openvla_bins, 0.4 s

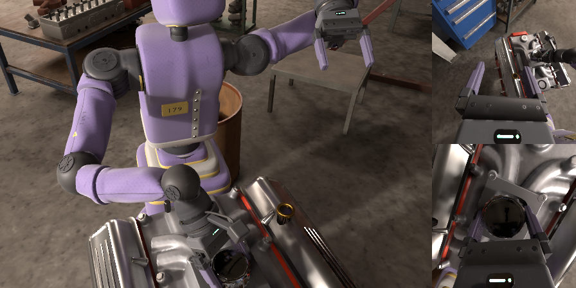R 25 218 659, 46 86 22, -62 49 -61, 68. L 223 -143 654, 8 93 -35, -100 8 -3, 68. Camera 1282, -1 -78 -62

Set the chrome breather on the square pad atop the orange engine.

120 112 123 128 128 128 255 128 128 128 128 128 128 255
